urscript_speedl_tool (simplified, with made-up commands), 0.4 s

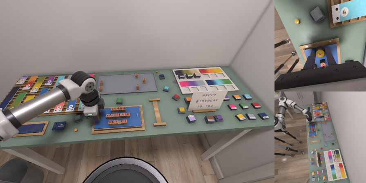R -186 533 322, 0 100 0, -9 0 100, 33. Base. Head -13 48. Camera 571, 0 74 67, 100 0 0

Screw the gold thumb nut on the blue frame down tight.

speedl(in_tool([0.000, 0.000, -0.003, 0.01, -0.01, -2.17]), a=5)
rq_move(179)
set_base([0.000, 0.000, 0.000])
set_head([0.00, 0.00])
